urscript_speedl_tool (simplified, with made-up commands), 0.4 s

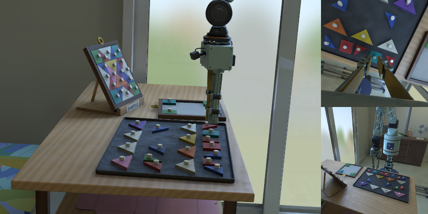R 191 459 1717, 0 100 0, -14 0 99, 25. Camera 1293, 1 25 97, 100 -4 0

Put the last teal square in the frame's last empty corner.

speedl(in_tool([0.000, -0.001, 0.057, 0.00, 0.00, 0.00]), a=5)
rq_move(219)
